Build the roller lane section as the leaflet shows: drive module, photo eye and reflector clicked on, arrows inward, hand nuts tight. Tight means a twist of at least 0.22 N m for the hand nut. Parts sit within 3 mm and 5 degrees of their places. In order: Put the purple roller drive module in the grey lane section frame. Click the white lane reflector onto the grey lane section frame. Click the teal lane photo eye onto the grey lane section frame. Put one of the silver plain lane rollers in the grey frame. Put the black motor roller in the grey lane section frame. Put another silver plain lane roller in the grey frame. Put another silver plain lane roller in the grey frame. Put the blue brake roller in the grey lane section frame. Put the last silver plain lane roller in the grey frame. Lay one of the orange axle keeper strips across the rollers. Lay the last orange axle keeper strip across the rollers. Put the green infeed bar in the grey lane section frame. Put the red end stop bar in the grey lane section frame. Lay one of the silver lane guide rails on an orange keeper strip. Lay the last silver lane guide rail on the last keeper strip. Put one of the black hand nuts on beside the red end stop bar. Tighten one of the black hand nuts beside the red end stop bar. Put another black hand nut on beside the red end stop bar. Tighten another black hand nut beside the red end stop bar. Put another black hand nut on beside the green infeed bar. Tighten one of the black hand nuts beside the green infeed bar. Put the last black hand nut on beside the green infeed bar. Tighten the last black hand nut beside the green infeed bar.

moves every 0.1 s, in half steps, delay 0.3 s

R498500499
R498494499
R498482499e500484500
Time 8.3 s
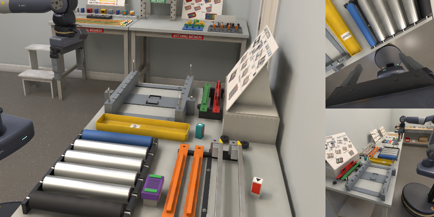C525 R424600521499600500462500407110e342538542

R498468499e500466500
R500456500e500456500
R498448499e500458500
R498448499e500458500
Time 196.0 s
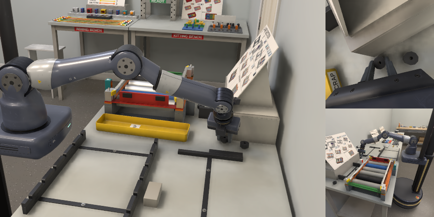C525 R562669538518588543592501460032e473584514

R388458518500458500500
R376458519499450502500
R376462519499446502500
R375462521499440502500
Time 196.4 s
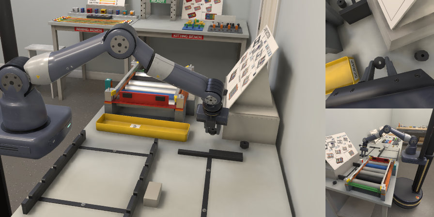C525 R551661540513588545596500472032e467566515

R376462524499438502500
R376462528499436502500
R378462533499436502500
R384460541499436502500
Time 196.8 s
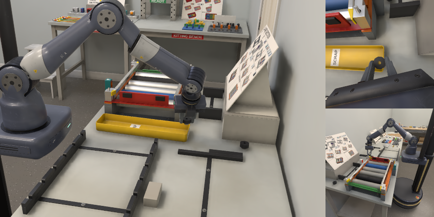C525 R525653544496588547600499509032e458549517

R388460547501436503500
R388460551501434503500
R393462554499436502500
R397462560499438502500
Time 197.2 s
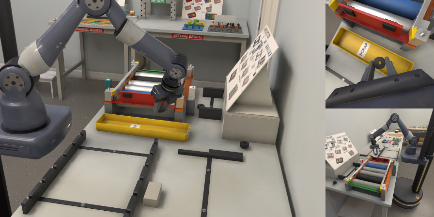C525 R500645551476589540585500552032e447537523

R401462564500440500500
R407464567500444500500
R406466569501448503500
R411474567501454503500
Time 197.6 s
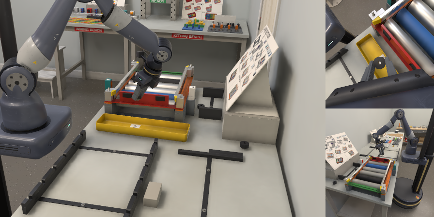C525 R477636562460588524552501586032e436529532

R422484558500464500500
R439498546502474501500
R457514531502482501500
R477520516
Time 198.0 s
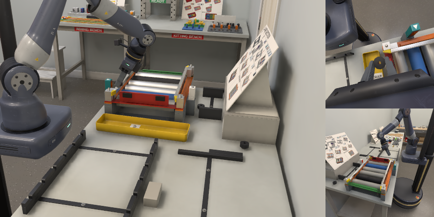C525 R454629578453588504509501600032e425524542

R490512507500498500500
hold
hold
R501508498502502501500
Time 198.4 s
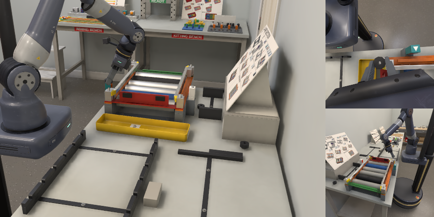C525 R444631586453588497495501600032e421524547

R500520500502504501500
R500526500
R499524497
R499514497
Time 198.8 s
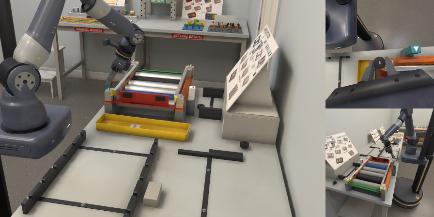C525 R444633586452588498496500600032e422524547

hold
hold
R498502499501500498511
R498498499500498496500
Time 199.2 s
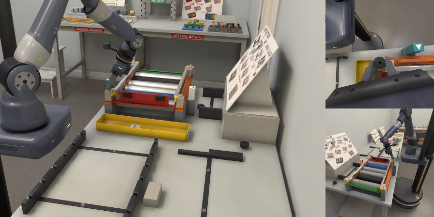C525 R444636586452588498496500600031e424526549

R498498499502488486500
R499498497504476473500
R499500497507466461500
R501500498510458454500
R501502498513456453500
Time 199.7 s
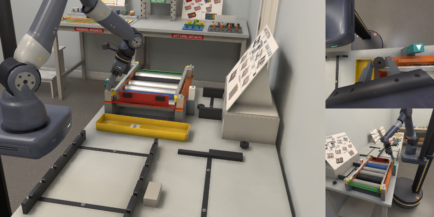C525 R444636586456590497493500600042e422525549

R501502498515456458500
R501500498512458475500
R501498498507464490500
R501500498501480498500
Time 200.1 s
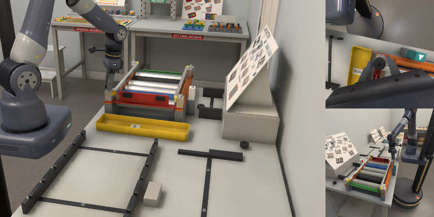C525 R445637586488599496464500593042e410519545

hold
R498498499
hold
R501498498500502500460
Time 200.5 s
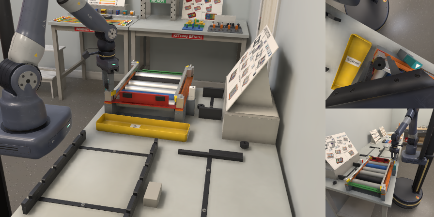C525 R445637586500600500442500581042e406517542

R501500498500512500460
R499500497500528500463
R497500501502562501500
R497500501502592501500
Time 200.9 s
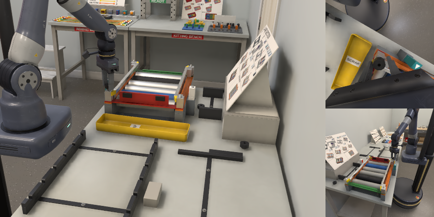C525 R445637586499600500442500582037e406517543

R499500502500606500500
R499500502500612500500
R499502502500612500500
R500502500500612500500
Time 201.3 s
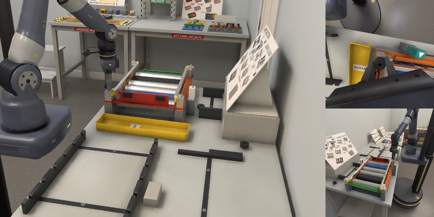C525 R445637586499600500480500598031e406517543

R500502500500610500500
R500502500500612500500
R500502500500612500500
R501502498500610500500
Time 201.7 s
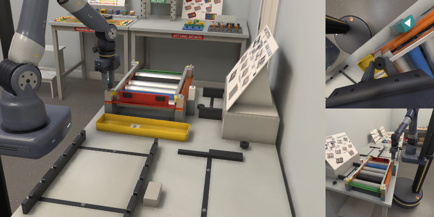C525 R445637586500600499558501582031e406517543

R501502498500610500500
R502502496500612500500
R502502496500614500500
R500502496500612500500
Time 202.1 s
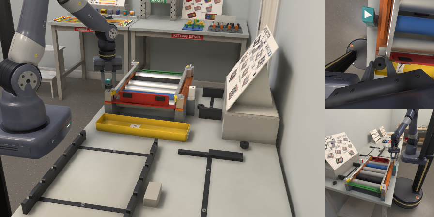C525 R445637586499600499597501523031e406517543

R500502496500612500500
R500502496500612500500
R497502496500612500500
R497502496500612500500
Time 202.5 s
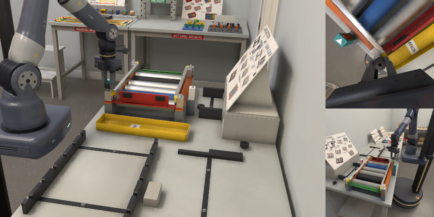C525 R445637586499600499577500436031e407517543

R497502496499610502500
R497502496499610502500
R497502496500610500500
R496502498500610500500
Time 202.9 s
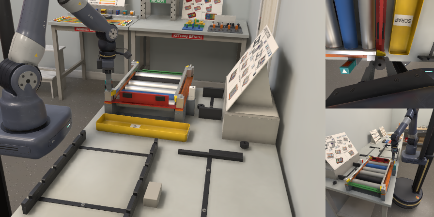C525 R446637586499600499515500401031e407517543

R496502498499612502500
R496502498501612503500
R496502500502612501500
R496502500500610500500
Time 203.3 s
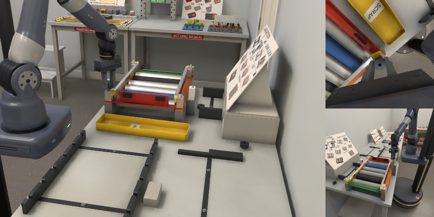C525 R445637586499600500431499428031e406517543

R496502500501610503500
R497502501502604501500
R497502501502566501500
hold
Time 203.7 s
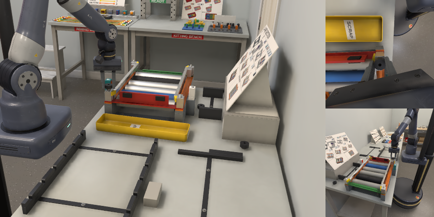C525 R445637586500600500400500502031e406517543

hold
hold
R499502502502488501510
R499500502500472500508
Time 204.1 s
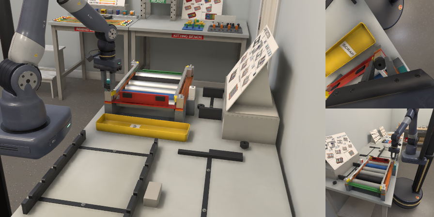C525 R445637586500600500413500549031e406517543

R500500500500440500500
R499498497500408500500
R499498497502394501500
R499498497502394501500
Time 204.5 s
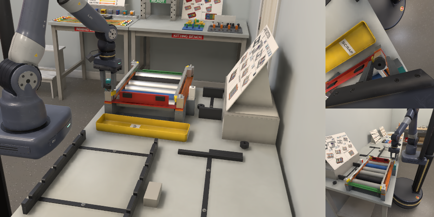C525 R445637586500600500410500544039e406517543

R501500498500394500500
R499500497500392500500
R499500497500392500500
R499498497500392500500
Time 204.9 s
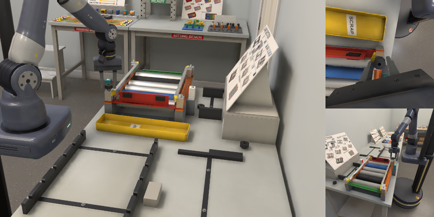C525 R445637586499600500405499469039e406517543

R499498497500392500500
R499498497500392500500
R501500498500392500500
R500500500502392501500
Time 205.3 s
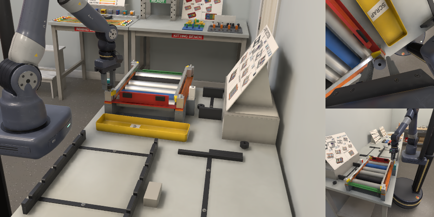C525 R445637586499600499457499410039e407517543

R498500499502392501500
R499498497501394498500
R499498497501392498500
R499498497500392500500
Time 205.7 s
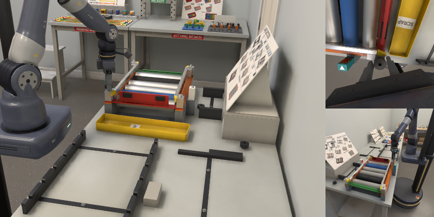C525 R445637586499600499535500406039e407517543

R499500497500394500500
R499500497500392500500
R499498497500394500500
R501498498500394500500
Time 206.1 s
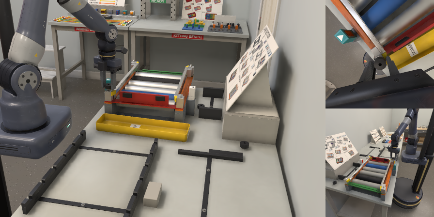C525 R445637586499600500587500451039e406517543

R501500498501394498500
R499500497501392498500
R499498497500392500500
R499498497500390500500
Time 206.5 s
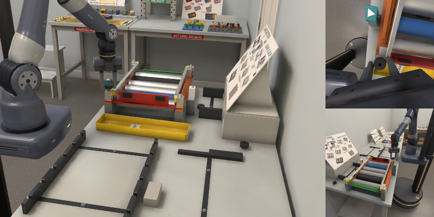C525 R445637586499600499592501538039e407517543

R499500497500394500500
R499498497500400500500
R498498499502438501500
R498498499502476501500
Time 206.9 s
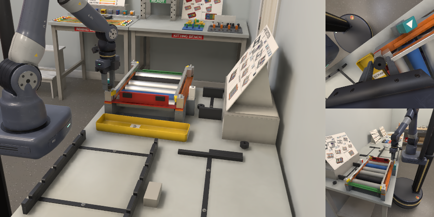C525 R445637586499600499536501593039e407517543

R499500497
hold
hold
hold
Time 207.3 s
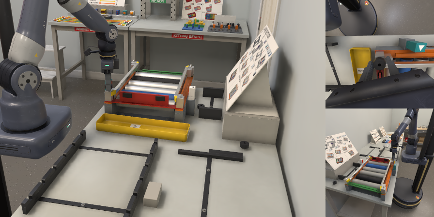C525 R445637586499600500489500599039e407517543

hold
hold
R500500496
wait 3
R500498500500512500461
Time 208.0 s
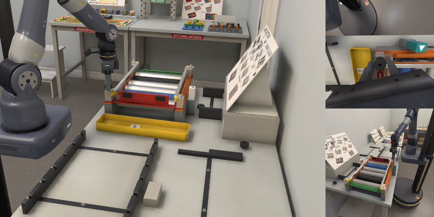C525 R445637586499600500489500599039e407517543

R500498500500530500500
R499500497500562500500
R499500497500590500500
R499500497500604500500
R499500497500608500500
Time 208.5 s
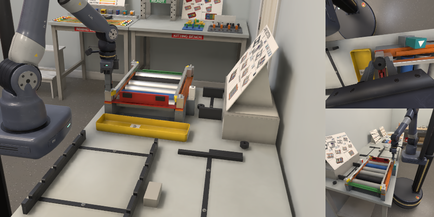C525 R445637586499600500504500600033e407517543

R499500497500610500500
R499500497500608500500
R499500497499606502500
R499500497499608502500
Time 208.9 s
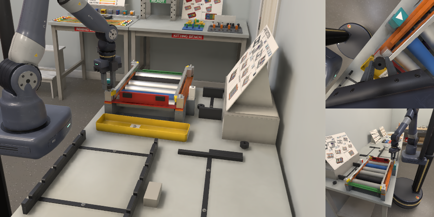C525 R445637586499600500573500568033e407517543

R499500497499608502500
R499500497499608502500
R499500497499608502500
R499500497499608502500
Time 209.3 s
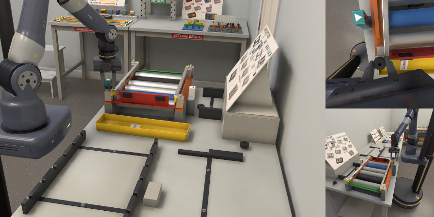C525 R445637586500600500600500504033e406517543

R499500497499610502500
R499500497501608503500
R499500497502606501500
R499500497500608500500
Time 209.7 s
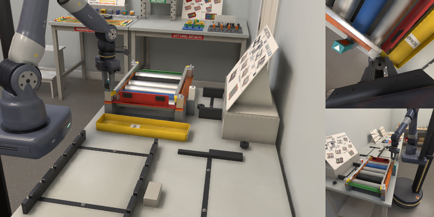C525 R445637586500600499565500424033e406517543

R499500497500608500500
R499500497502608501500
R499500497502608501500
R499500497500608500500
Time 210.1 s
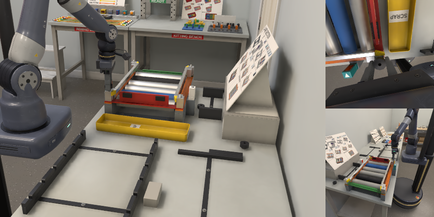C525 R445638586500600499490499401033e407517543

R499500497500608500500
R499500497500606500500
R499500497500606500500
R499500497500608500500
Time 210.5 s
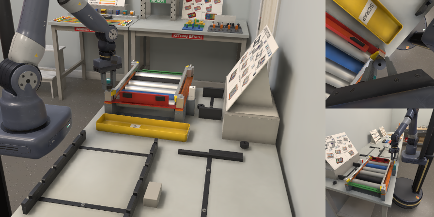C525 R445638586499600499421499439033e407517543

R499500497500608500500
R499500497500600500500
R499500497500564500500
hold
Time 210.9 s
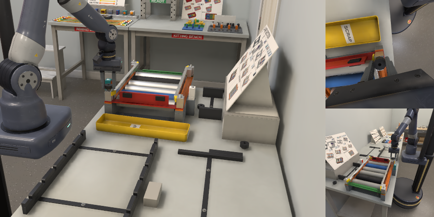C525 R445638586499600500400499504033e407517543

hold
hold
R499500497500488500510
R499500497500472500507
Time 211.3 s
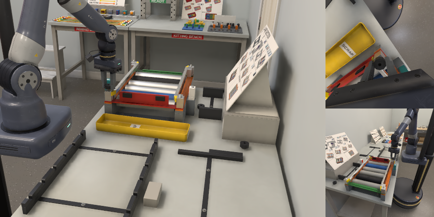C525 R445638586500600500414500550033e407517543

R499500497500440500500
R501498498500408500500
R500498500500394500500
R498498499502392501500
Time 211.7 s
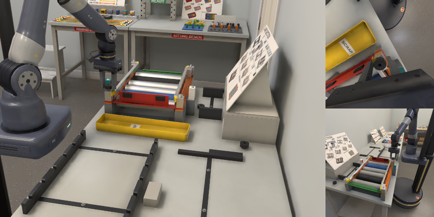C525 R445638586499600499407500537040e407517543

R499498497502394501500
R499498497500392500500
R501500498501390498500
R501500498501390498500
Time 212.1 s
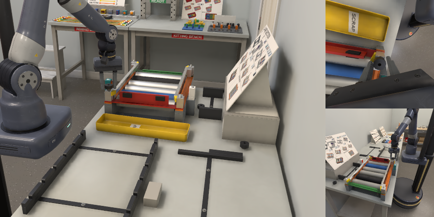C525 R445638586499600499405499470040e407517543

R499498497500394500500
R498498499500392500500
R499500497500392500500
R499500497500392500500
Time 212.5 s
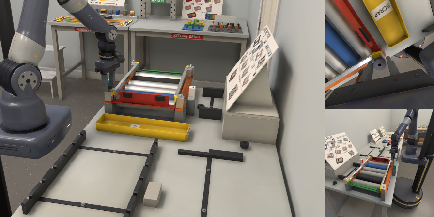C525 R445638586500600500466500406040e407517543

R499498497500394500500
R499498497500392500500
R499498497500392500500
R499500497500390500500
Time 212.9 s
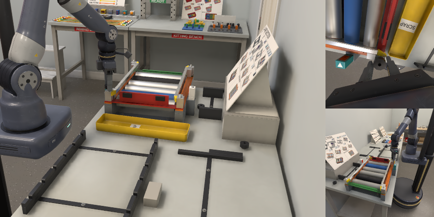C525 R445638586499600500534500406040e407517543

R501500498500390500500
R499500497500392500500
R499498497500394500500
R498498499500392500500
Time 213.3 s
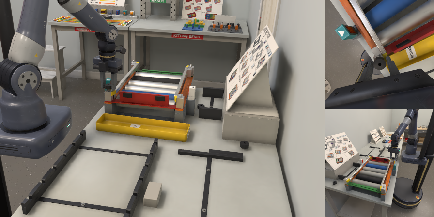C525 R445638586499600499592500460040e407517543

R500498500503392499500
R499500497503392499500
R500498496500390500500
R499498497500392500500
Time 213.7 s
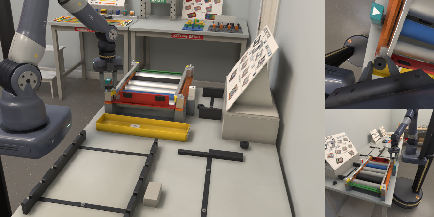C525 R445638586499600499588501547040e407517543

R498500499500392500500
R499500497501400498500
R501498498501436498500
hold
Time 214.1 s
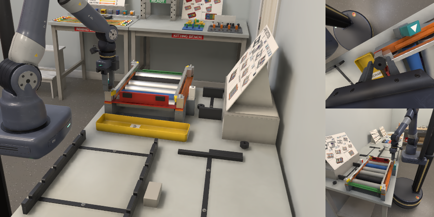C525 R445638586499600500526501597040e407517543

hold
R499500497500500500500
hold
R499500497500502500461
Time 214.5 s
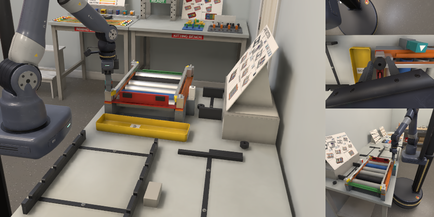C525 R445638586500600500488500599040e407517543

R499498497500512500500
R499498497500528500500
R499498497500560500500
R499498497500592500500
R499498497500604500500
R499498497500606500500
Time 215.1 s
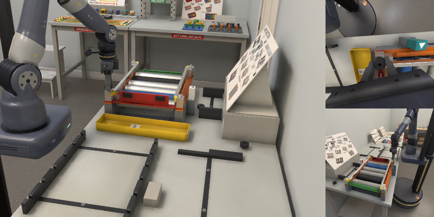C525 R445638586500600500494500600033e407517543

R499498497500608500500
R499498497500610500500
R499498497500608500500
R499498497502606501500
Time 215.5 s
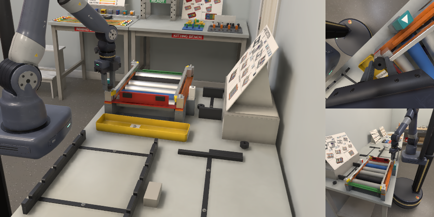C525 R445638586500600499565501576033e407517543

R499498497502610501500
R499498497500608500500
R499498497500608500500
R499498497500608500500
